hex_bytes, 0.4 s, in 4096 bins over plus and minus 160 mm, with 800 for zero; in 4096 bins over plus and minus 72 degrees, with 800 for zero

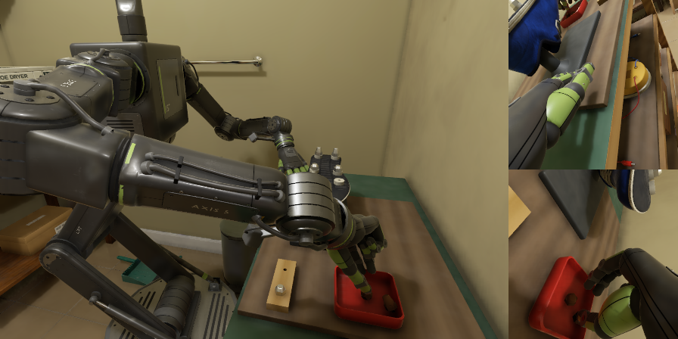R 175 335 354, 49 86 -16, 36 -3 93, 26, tips 15 25 125, 24 67 126, 6 66 125, -10 42 60, -22 40 55. L 106 404 805, 5 99 -15, -26 15 95, 29, tips 56 -104 74, 26 -141 101, 5 -154 101, -18 -145 97, -40 -123 85. Base. Camera 400, -1 38 93, 100 2 0

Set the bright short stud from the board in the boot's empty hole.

A706C25E98A39BBB2BB507FD8128008008008008008008008008018158027FD813800800800800800800DBA800800800800800800800800800800800800800800800800800800
